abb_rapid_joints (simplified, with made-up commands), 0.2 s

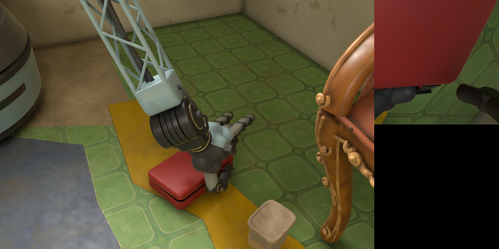R joints 5 92 -3 56 -107 -39 28, 916 55 56, 30 53 -79, -2 83 56, 48, tips 0 -37 158, 30 125 157, 0 34 160, -30 124 157. Torso joints 62. Camera 1035 -604 716, -26 73 -63, 94 34 1
MoveAbsJ [5.2,92.0,-3.2,56.0,-107.3,-39.2,27.8], v10, fine, tool0;
g_MoveTo 47.8;
Set_thumb [0.0,-36.9,158.3];
Set_index [30.3,125.2,156.6];
Set_middle [0.0,34.2,159.9];
Set_ring [-30.3,124.4,156.9];
Set_torso [62.4];

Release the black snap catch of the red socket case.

MoveAbsJ [5.2,92.0,-3.3,55.9,-107.4,-39.2,27.9], v10, fine, tool0;
g_MoveTo 47.4;
Set_thumb [0.0,-36.1,157.6];
Set_index [30.3,125.2,156.7];
Set_middle [0.0,34.6,159.6];
Set_ring [-30.3,125.2,156.7];
